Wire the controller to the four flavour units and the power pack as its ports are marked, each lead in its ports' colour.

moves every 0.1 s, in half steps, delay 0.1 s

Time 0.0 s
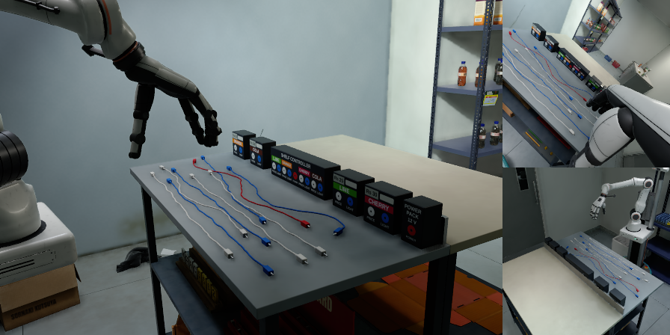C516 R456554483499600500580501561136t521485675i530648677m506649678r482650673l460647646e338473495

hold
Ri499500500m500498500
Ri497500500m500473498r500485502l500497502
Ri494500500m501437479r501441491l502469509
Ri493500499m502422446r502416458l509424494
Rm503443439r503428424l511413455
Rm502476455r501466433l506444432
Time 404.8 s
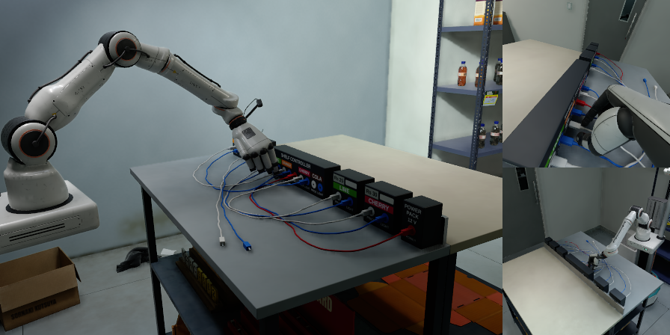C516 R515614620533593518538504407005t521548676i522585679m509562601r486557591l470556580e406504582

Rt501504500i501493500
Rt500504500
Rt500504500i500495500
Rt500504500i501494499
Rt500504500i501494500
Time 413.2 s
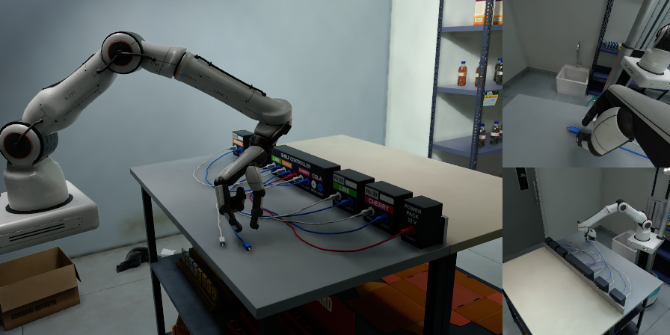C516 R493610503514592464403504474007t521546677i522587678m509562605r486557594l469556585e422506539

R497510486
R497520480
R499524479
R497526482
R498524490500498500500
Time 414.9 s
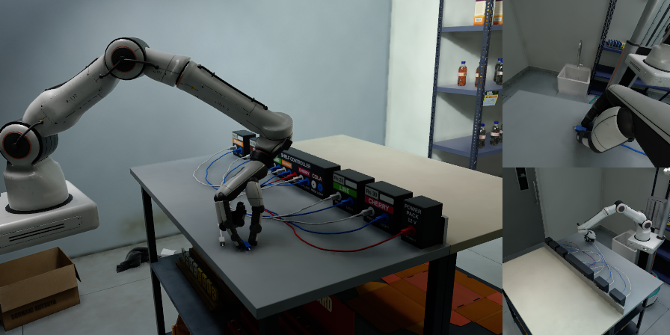C516 R493618498513592464404504474000t522551677i523583679m509562605r486557594l469556585e425510537

Rt500509496i501489496m500500496r500500496l501500496
Rt501513496i502486495m500499495
Rm500500495r500500496l501501496
R498498501m500500495r500500496l501501496
R498490501m500500496r500500496
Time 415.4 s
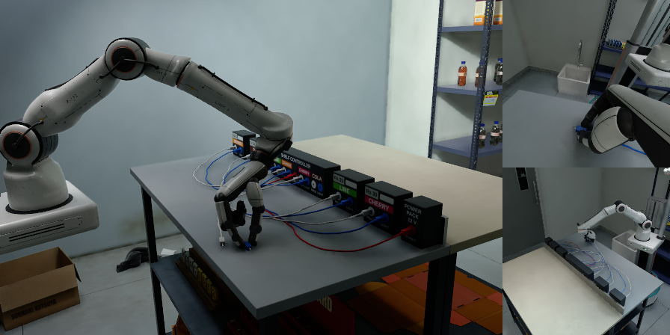C516 R493618498514592464404504474000t521552676i523581678m509562600r486557589l470556580e425510537

R499476503t501511497i501490497m500500496r500501496l500501497
R501458508500494500500t501508498i500494498m500500496r500501496l500501497
R504446518500488500500t501507498i500495499m500500496r499501496l500501497
R510442533500478500500m500501496r499501497l500501497
R516444543500470500500t501508498i501493498m500501497r499502498l500501498
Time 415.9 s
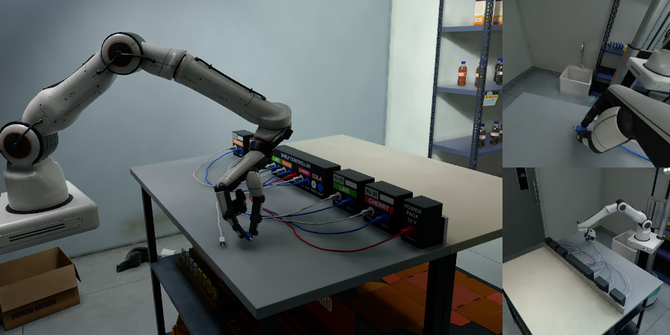C516 R495609501516593466406504467000t521552677i522582679m509562594r486558583l470558575e420504539

R520454552500466500500t502509497i502491497m500501497r500502498l500501498
R523466556500464500500t502511497i502490497r500502498
R524476557499462498500t502512496i502489496m500500498r500502498
R525480557499462498500t501513496i501488496
R522486554500464500500
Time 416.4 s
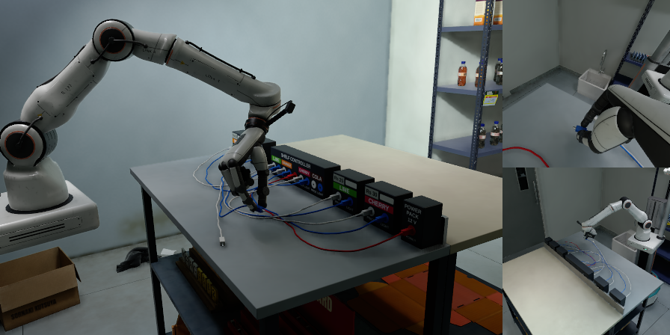C516 R502600516527593474422504437000t522552677i523581678m509564590r486561580l469559573e414497547

R523488551500464500500
R523492549499462498500t501509497i501492497m500501499
R523492549499462498500t502511497i502490497
R523496549500462500500t502512496i502489496
R523496549500462500500t502513496i502488496
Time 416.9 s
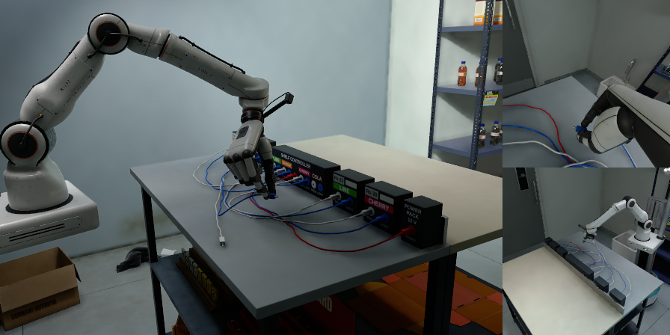C516 R509598529534593483446504416000t521552676i523581678m510564589r486561580l469559573e410494551

R522500547502462499500
R525500548501462497500
R526502548501464497500
R527504550502464499500
R529506549500462500500
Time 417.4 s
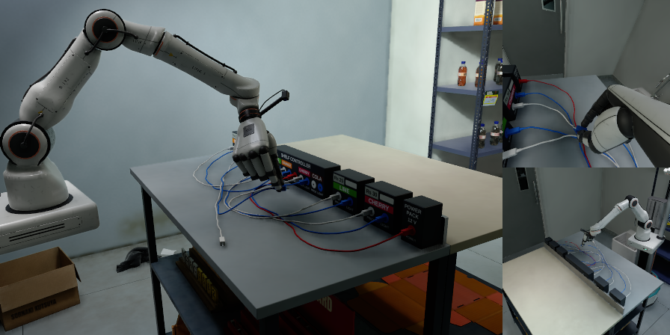C516 R517598543537593496479504402000t522552676i523581678m510565589r486561580l469559573e407492554

R529508549499462498500
R532512552501462497500
R536516551502462499500
R540520551502462499500
R540524551501466497500
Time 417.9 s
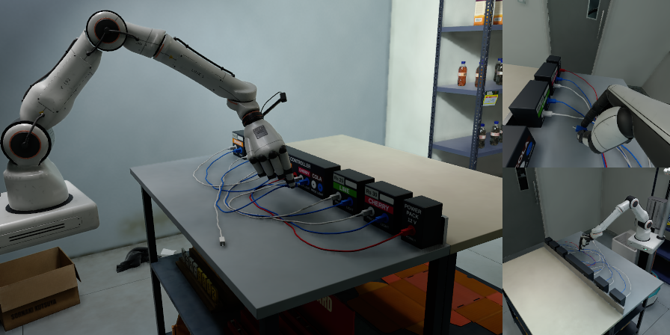C516 R526602558536593509515504401000t522552676i523581678m510565589r486561580l469559573e407493557

R538530544501472497500
R535532532501480497500
R527526520501488497500
R517518511
R508508504
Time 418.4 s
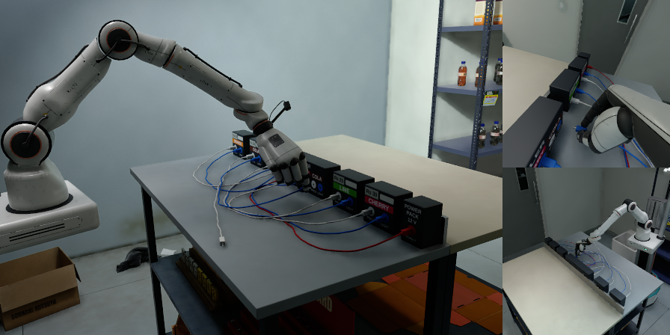C516 R536611569533593518538504408000t522552676i523581678m510565589r486561580l469559573e414499559

Rt502509498i501492498
Rt502506499i501495499m500499501
Rm500499502r500500501l501500501
Rt501506498r500499502
Rm500499502l501499502
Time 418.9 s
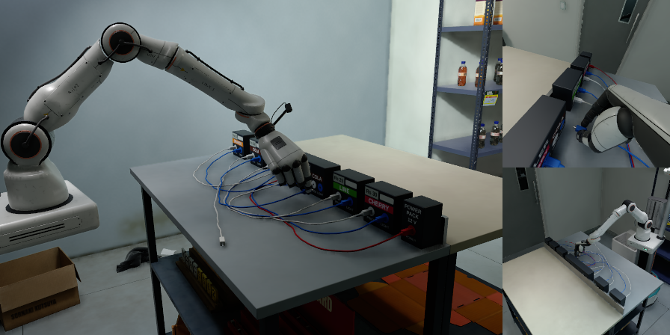C516 R537612570534592518538504407000t522552677i523582679m510564590r486561580l469559573e414500559

hold
R499498498
hold
hold
hold
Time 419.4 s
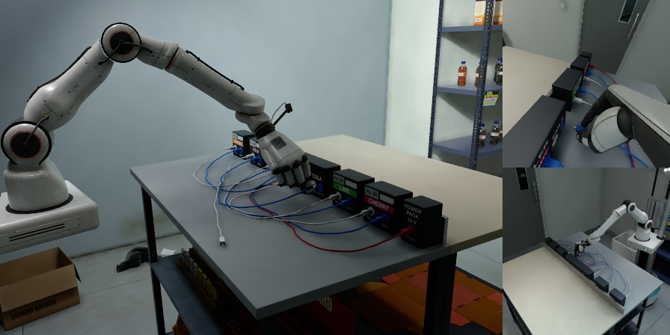C516 R537612570534592518538504407000t522552677i523582679m510563592r486560582l469558574e414500559

R507496506500502500500
R514496514500504500500
R517498517500504500500
R516498515500504500500i501493498m500500501
R512496510t501508498i501492497m500501500l500500499
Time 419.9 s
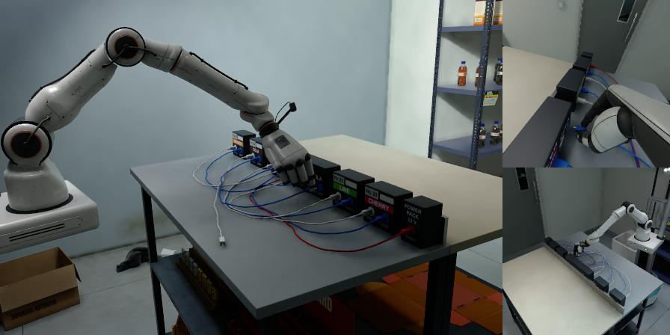C516 R541611573534593517535504406000t522552677i523582679m510563592r486560582l469558574e417504561

R508498505t501507498i501493498
R508498504t501506498i500494498
R505496502l501500500
R503498501l501500501
R503498501m499499501
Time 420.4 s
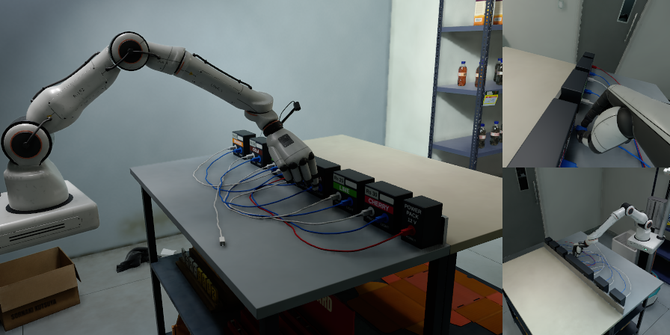C516 R543611574534593517535504406000t522552676i522582678m510564592r486560582l469558574e418506562

Rt501507498
Rt501508498i501492498m500500499l500501500
Rt502509498i502491497r499501498l500501499
Rt502510497i502489496m500501498l500501498
R501498502t502513496i502486495
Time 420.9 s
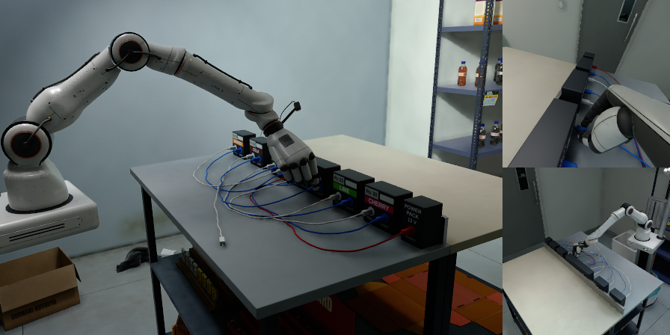C516 R543611574534593517535504406000t522552676i523581678m509564591r485561581l469559573e418506562

Rt503518494i503482494
R501498504t503519494i503482494m500500499
R504498505
R505498507m500500499r500501499
R507500506
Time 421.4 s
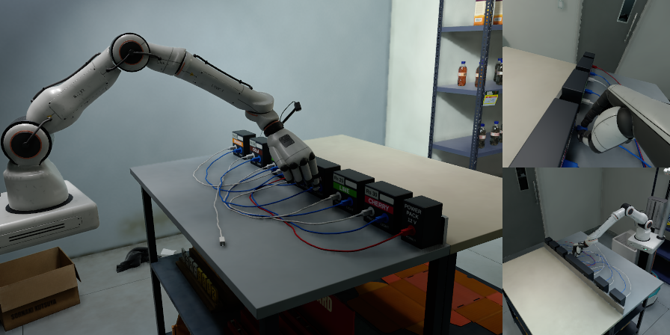C516 R544611574534593516534504406000t521553676i522581678m509564590r485561580l469559573e419507563

R507502508
R506502511
R507504512
R508502510
R509498507t503517494i503480493
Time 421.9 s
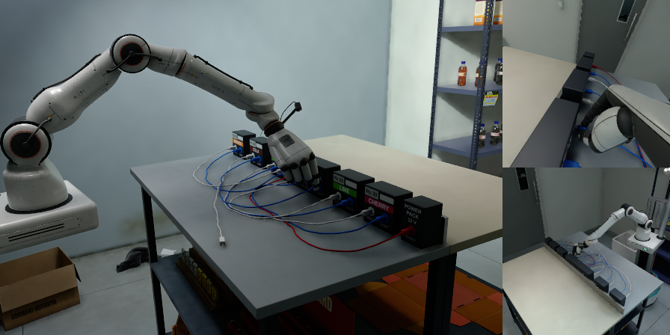C516 R544612575534593516534504406000t520554676i522582679m509564589r486561580l469559572e419507563

R511498507
R511502507
R510506509
R509506514
R509502514
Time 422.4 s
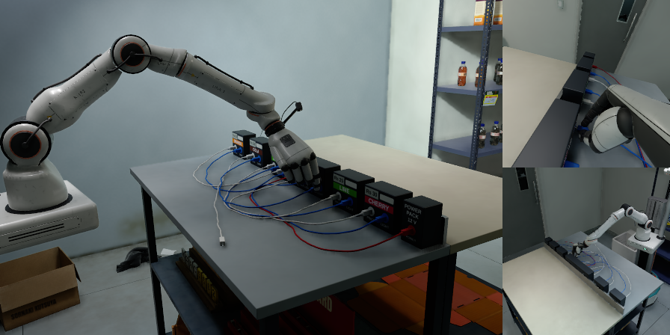C516 R544612574534593516534504406000t518555676i522583679m509564589r486561580l469559572e419508563

R509498512
hold
hold
hold
hold
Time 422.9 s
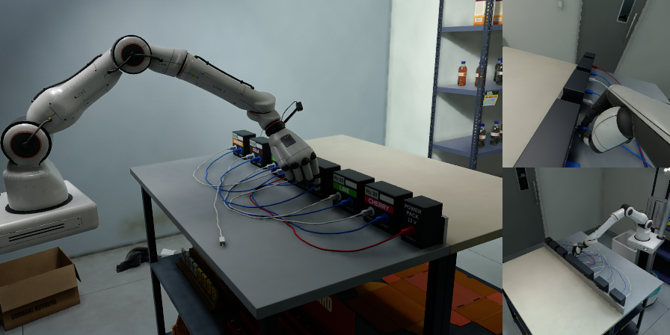C516 R545612575534593516534504406000t519555675i522583679m509564589r486561580l469559572e420508563

R501500504t503512496i502484494
R497498499t501504499i501495499
Rt499500500i500501500
R497500499t499499500i500502500
R490500495t500498500i500502500
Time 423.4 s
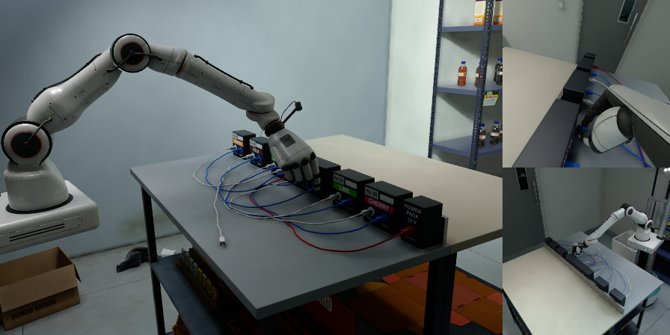C516 R544612575534593517535504406000t519553676i522585679m509564589r486561580l469559572e419507563

R484500491500496500500t500498500i500502500
R479500489t500497500i499502500
R478504487500496500500t500498500m500500501r500500501l500500501
R484510491t502498500i500500499m500501505r500500504l500500504
R492516495t502498500m500500507r500497508l501497507
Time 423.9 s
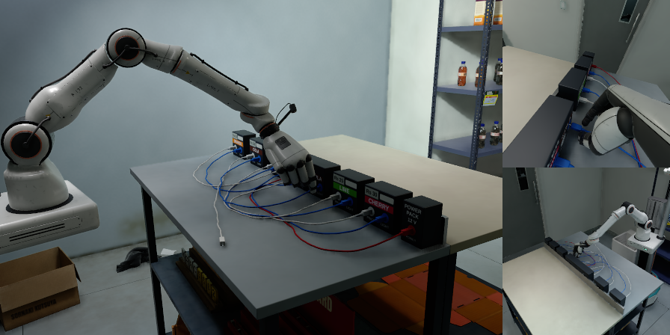C516 R540613572534593518537504407004t519550676i522587679m509564591r486561581l468559574e416503561

R497512499i500499500m500499506r500498505l501498505
R497504499t501498501i500499500m499498509r500497508l501497507
Rr500498506l501499505
Rm499501505r500498505l501498504
Rt500503500i500496500m500500504r500500503l501500503
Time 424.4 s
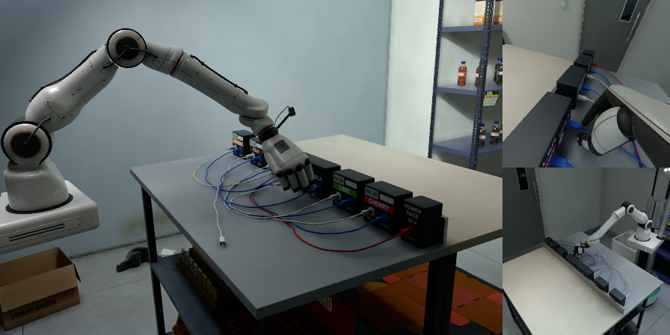C516 R540615572534593518537504407005t521548677i522586678m509562602r486557591l469556583e417503561

Rt500506500i500495500r500500502
Ri500494500
Rt501505500i501494500
Rt501505500i501494500
Rt500505500i501494500
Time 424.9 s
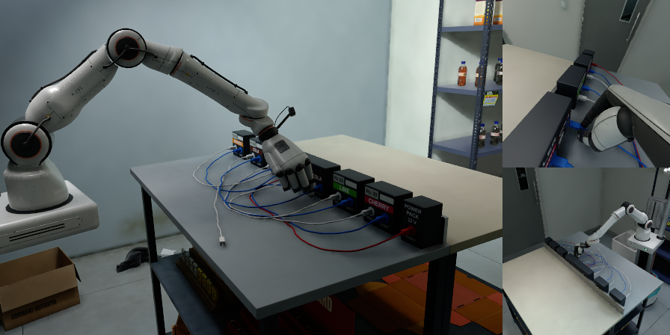C516 R540615572533593518537504407000t521554677i523579679m509562605r486557594l470556585e417503561

Rt500502499i500497499
Rt501510497i502488496m500500498r500500498l500500498
Rt502518494i503481493m500500495r500500496l501500496
Rt502522493i504477492r500500496
Rm500500495r500500496l501501496
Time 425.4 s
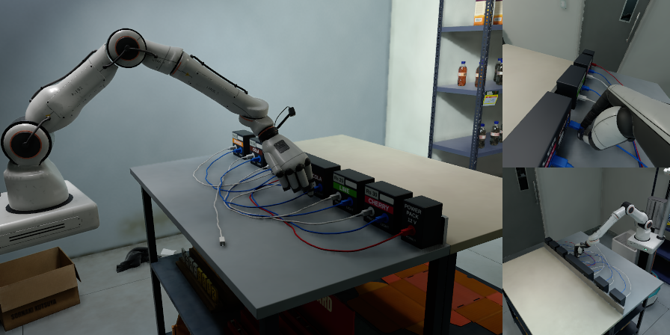C516 R540615572533593517537504407000t521556677i523576679m509562601r486557590l470556582e417503561

Rm500500496r500500496l501501496
R500496500m500500496r500500496
R501492502m500500496r500501496l501501497
R503490503m500500496r500501496l500501497
R507488506m500500496r500501496l500501497
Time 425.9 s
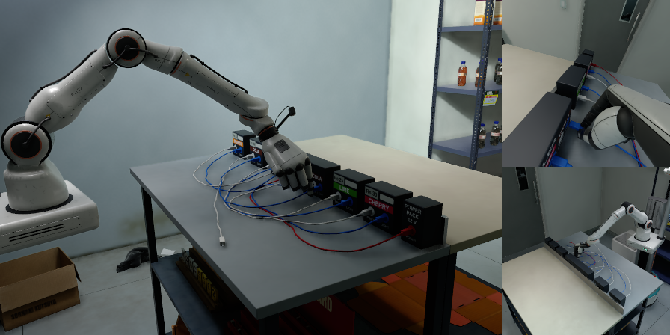C516 R540614572533593517537504407000t521556677i523576679m509562595r486558585l470557576e417503561

R509488507m500500496r500501496l500501497
R510490509
R511490511m500501497r499502498l500501498
R513490512
R514490514
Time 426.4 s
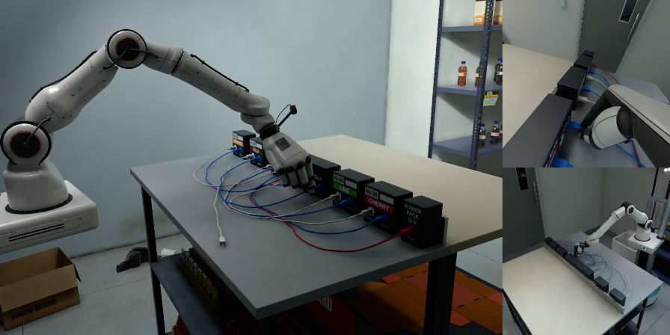C516 R540613572533593517536504407000t519557677i523578679m509563590r486559580l469559573e417504561

R513490517i504476491m500501499r500502499
R514490516
R518490513
R516494509
R517494511
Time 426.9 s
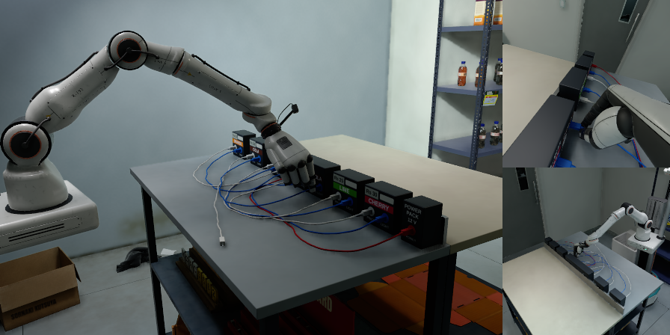C516 R541613573532593517536504407000t519558676i523578680m509564589r486561580l469559573e418505562

R516494513
R517494517
R517492517
hold
hold
R506494504t505516494i504478492m500500502r499500500
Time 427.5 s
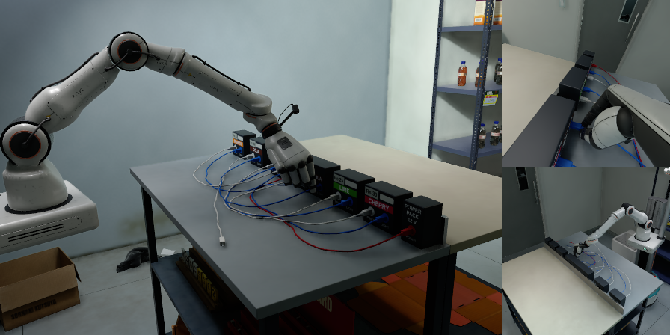C516 R542613573532593516536504407000t518558676i523579680m509564589r486561580l469559573e418506562

R497498497t504505498i502490496m500497505r500498505l501499502
R497498497t503493500i499507500m500498513r500496512l501497508
Rt502489500i499510499m500499508r500499509l501498507
R498496501t502488500i499510499m500500505r500499504l500499504
R498494501t500493501i499506499m500500503r500500503l500500502
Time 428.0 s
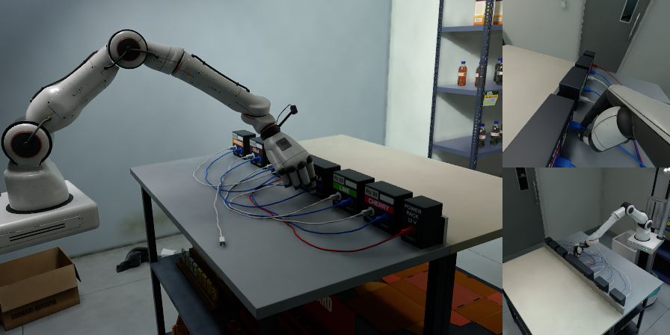C516 R541613573533593517537504407000t521553676i522582679m509562599r486558589l470556579e417504561

R504482505i500501500m500500503r500500503l500500502
R507466508m500500503r500500503
R490456497500508500500t500501500m500500503r500499502l500500502
R470456481500516500500l500500502
R457460469500526500500m500500502
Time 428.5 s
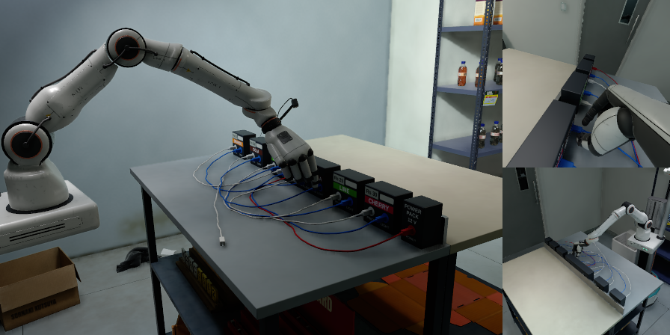C516 R541606573534593516533504406007t521546677i522587678m509562604r486557593l469556582e414501561

R449464461501534502500l501499502
R447474460501538502500
R447480460500540500500
R449488461500538500500
R452490462501538502500
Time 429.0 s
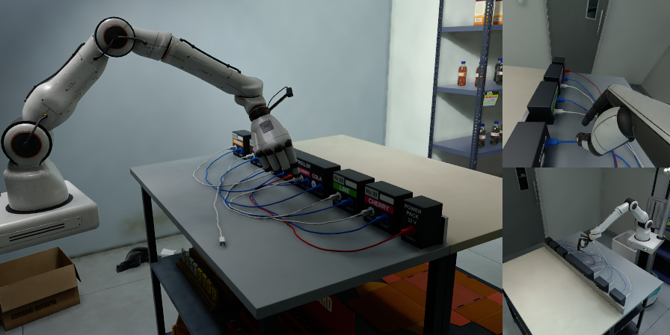C516 R527598562539592505501505400007t521546677i522587678m509562605r486557594l470555585e409495560

R454494464499540503500
R457496465499540503500
R457498465499538503500
R457498465501538502500
R459500464501540502500
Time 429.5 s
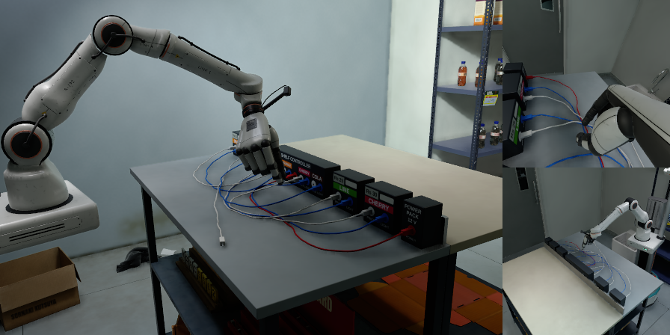C516 R516597552537592491466505406007t521546677i522587678m509562605r486557594l470555585e409495559

R461500463499540503500
R459504464499540503500
R460504466500540500500
R461504463500540500500
R462504461501538502500
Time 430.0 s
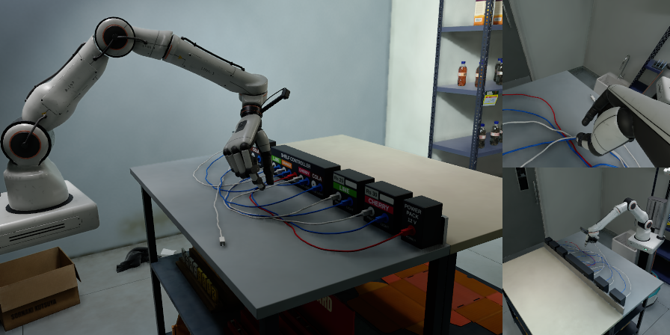C516 R505597542532592478434505425007t521546677i522587678m509562605r486557594l470555585e412497556

R462506461501538502500
R460506462501540502500
R460508462499540503500
R461508457498538501500
R460512455500538500500
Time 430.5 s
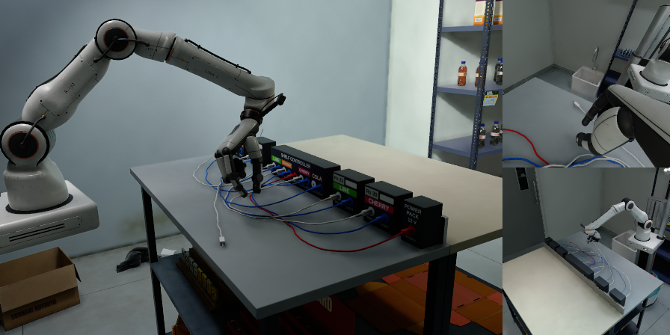C516 R494599531521592468412504454007t521546677i522587678m509562605r486557594l470555585e415498551

R457514454501538502500
R456518450501538502500
R459524447500536500500
R467528451500530500500
R476528458501522502500
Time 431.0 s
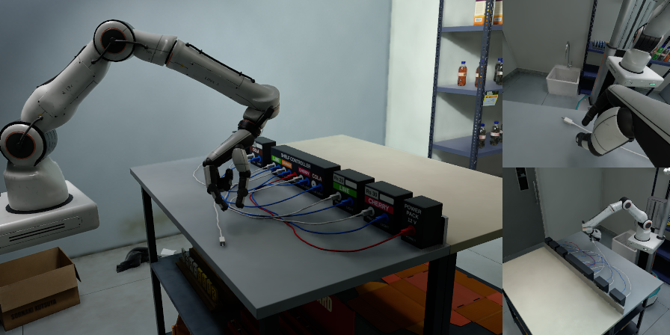C516 R483603519510592463401505484007t521546677i522587678m509562605r486557594l470555585e416499545

R484526468501512502500
R490520478
R495510491
hold
hold
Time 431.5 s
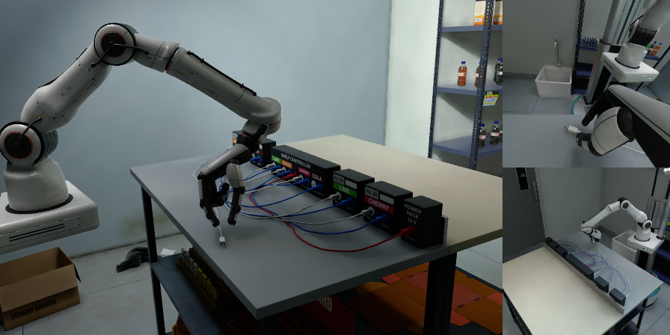C516 R479610512506593463400504494007t521546677i522587678m509562605r486557594l470555585e418501540

R497498499
R497500499
R497504491
R494510483
R492518478
R493524477
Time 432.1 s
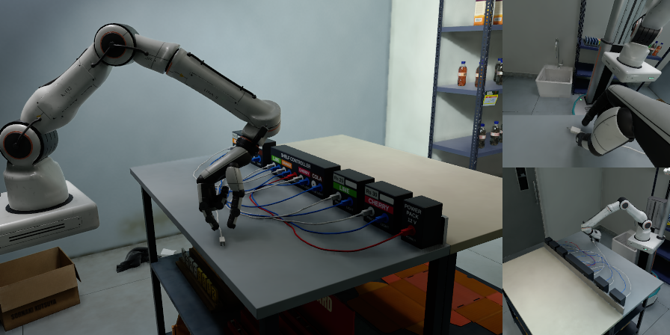C516 R478612508506593463400504494007t521546677i522587678m509562605r486557594l470555585e419501539

R495528481
R496526489
R496518495
R497512499
hold
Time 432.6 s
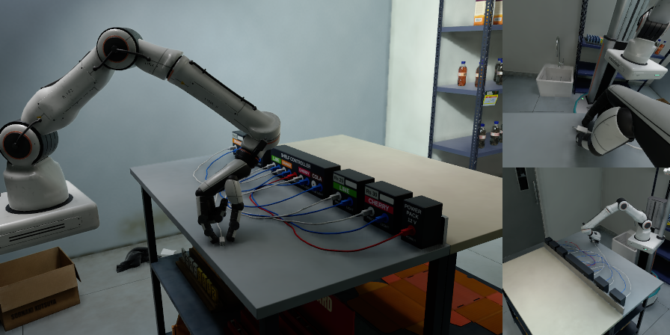C516 R478618505506593463400504494006t521546677i522586678m509562605r486557594l470555585e420503538

hold
R498502501t500504500i500498500
R498500501t500506499i500496500
Rt500506500i500496500
Rt500505500i500495500
Rt500500499i500499500
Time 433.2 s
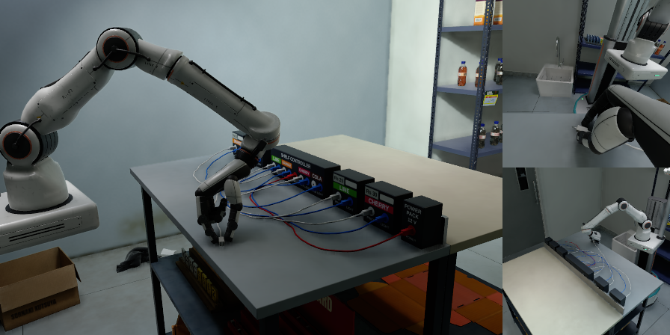C516 R478618505505593463400504494000t521551677i523583678m509562605r486557594l470555585e420503538

Rt501504498i501494498m500500499r500501499l500500499
Rt501509496i502490496m500499495r500500496l501500496
Rt501512496i502488496
Ri501490497m500500495r500500496l501501496
R498488501t500508498i500494498m500500495r500500496l501501496
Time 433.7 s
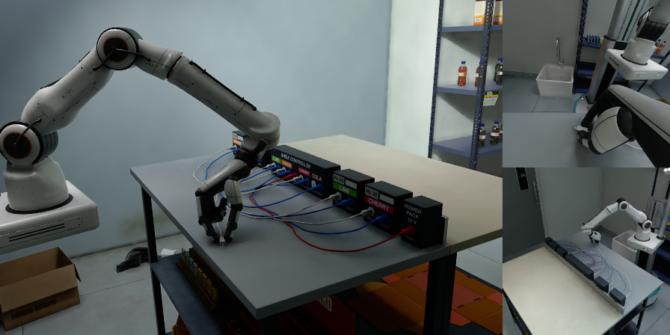C516 R478619506506593463400504494000t522552676i523581678m509561601r486557590l470555581e420503538

R499478503t501509498i501492498r500500496
R503462507499494498500t501505499i501496499m500500496r500501496l500501497
R507450514499488498500t501504499m500500496r500501496l500501497
R512444527500480500500t501505498m500500496l500501497
R518448538500472500500t501506498i501494498m500501496r499501497
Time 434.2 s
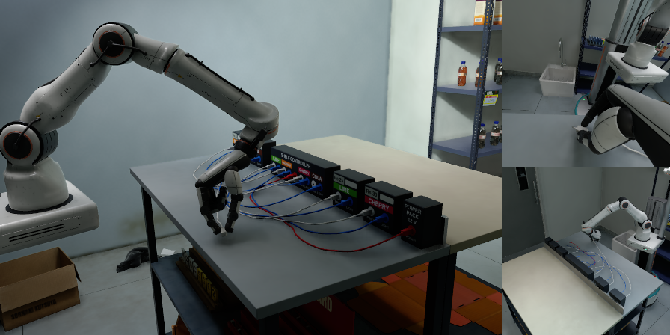C516 R479610508509593463401505488000t522551676i523582678m509562594r486557584l470557576e416498540

R526456546498466501500t501508498i501493498m500501497l500501498
R527466550498464501500t501509498i501492497m500501497r499502498l500501498
R527476550500464500500t501510497i501491497m500501498r500502498l500501498
R528480547499464498500t501511496i501489496m500501498r500502498
R528484547499464498500r500502498l500501499
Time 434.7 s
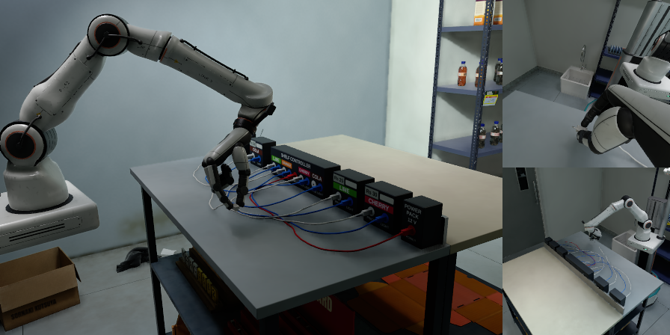C516 R488600521520593468410504456000t522552676i523581678m509563590r486559581l469559573e411494548

R526488546500464500500t501510497i501491497
R525490544500464500500t501511497i502490497
R525492544499464498500t501512497
R526494541499464498500t501511497
R525496540500464500500t501509497i501491497
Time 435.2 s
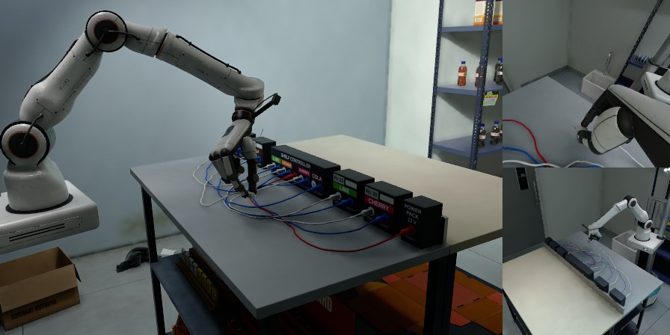C516 R496598533529593475428504431000t522552676i523581678m509564589r486561579l469560572e408492553

R526496541502464499500t501510497i501490497
R524496542501464497500t501511497i501489496
R525498540499464498500
R527500539499464498500
R527502539502464499500t501510497i501491497
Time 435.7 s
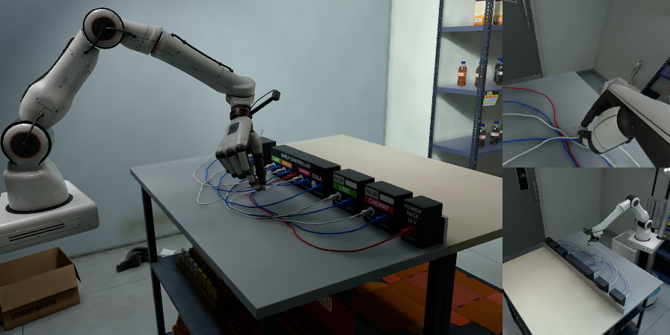C516 R504598544535593486456504410000t521552676i523581678m510564589r486561579l469560572e405491556

R528502541502464499500t501511497i501490497
R528502541500464500500t501512497i502489497
R531504542499464498500t501512496
R532508541501464497500
R532510541502464499500
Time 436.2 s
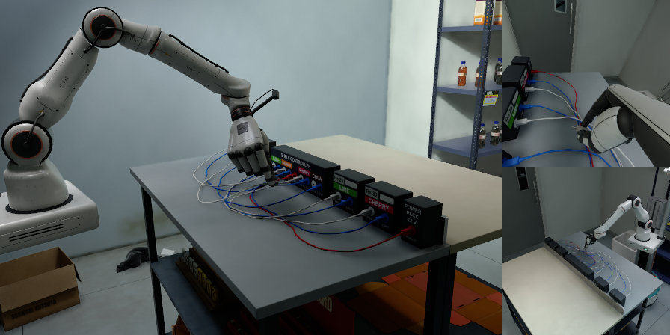C516 R514600558537593500492504400000t521552676i523581678m510564589r486561579l469560572e403490559

R535512542502464499500
R538514544501464497500
R540520545501464497500
R542524544501468497500
R542528538501472497500
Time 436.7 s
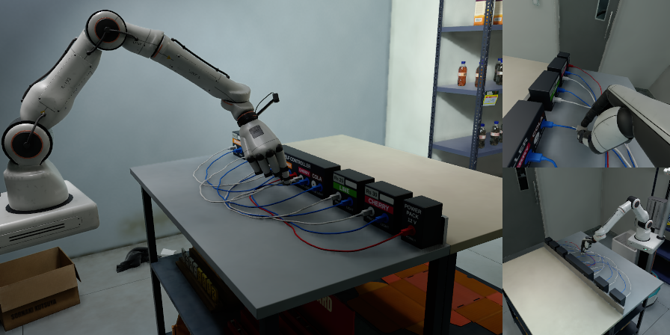C516 R524605571535593513526504403000t521552676i523581678m510564589r486561579l469560572e407493561

R536530527502480499500
R526524518502490499500
R516518509
R507508502t501509498i501491497
R502500499t501505499i500494498
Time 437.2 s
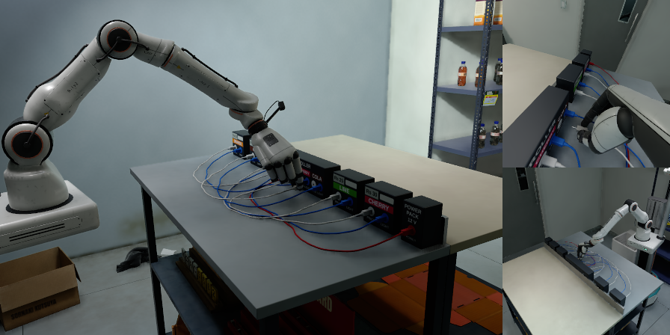C516 R532612577533593518537505407000t521552676i523581678m510564589r486561579l469560572e412499562

Rt501504499i500496498m500500501r500500501l501499501
Rm500500502l501499502
Rm500499503r500499502
R507498506
R517498511
